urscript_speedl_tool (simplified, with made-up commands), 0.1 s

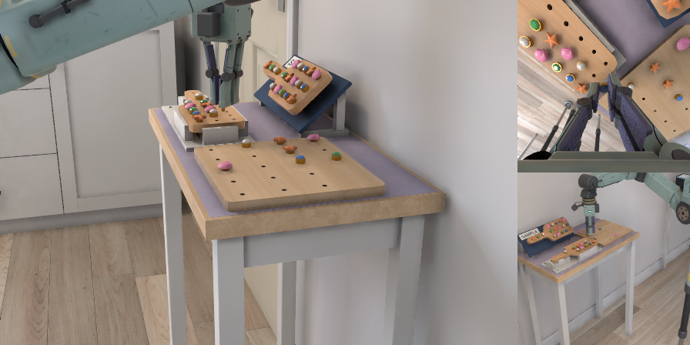R -60 241 1056, 0 100 -1, 87 0 -49, 12. Camera 317, 0 34 94, 100 0 0

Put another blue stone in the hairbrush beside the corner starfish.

speedl(in_tool([0.017, -0.054, -0.001, 0.00, 0.00, 0.00]), a=5)
rq_move(255)
